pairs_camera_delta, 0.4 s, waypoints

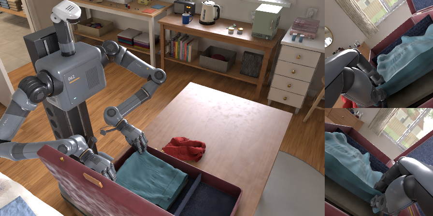R -217 309 1175, 34 86 39, 77 -1 -64, 1, tips 16 35 124, 24 52 125, 6 53 125, -13 49 121. L -107 205 1302, 35 85 39, -76 2 65, 2, tips 13 -34 124, 24 -52 125, 6 -53 125, -13 -50 122. Base. Camera 1054, -2 -79 -62

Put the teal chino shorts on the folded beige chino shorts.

R: position x=+0 y=-3 z=-5 rotation rx=-0.1 ry=-0.2 rz=+0.1 grip=+42 thumb thumb_x=+0 thumb_y=-19 thumb_z=+0 index index_x=+3 index_y=+25 index_z=-1 middle middle_x=+0 middle_y=+23 middle_z=-1 ring ring_x=-2 ring_y=+23 ring_z=-1 | L: position x=+2 y=-5 z=-2 rotation rx=+0.3 ry=+0.0 rz=-0.2 grip=+40 thumb thumb_x=+4 thumb_y=+17 thumb_z=-1 index index_x=+3 index_y=-25 index_z=-1 middle middle_x=+0 middle_y=-23 middle_z=+0 ring ring_x=-2 ring_y=-19 ring_z=+0 | base forward=+0 left=+0 turn_left=+0.0
